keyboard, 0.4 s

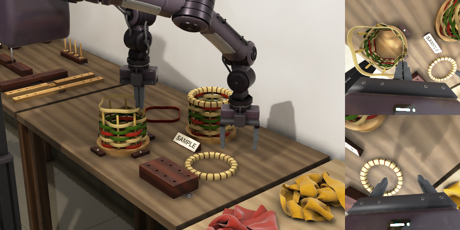R 193 751 1550, 0 100 0, 99 0 -12, 84. L -106 664 1662, 0 100 0, 99 0 -16, 2. Base. Camera 821, 0 39 92, 100 1 0

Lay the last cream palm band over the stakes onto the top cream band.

L> f19 s1 x2
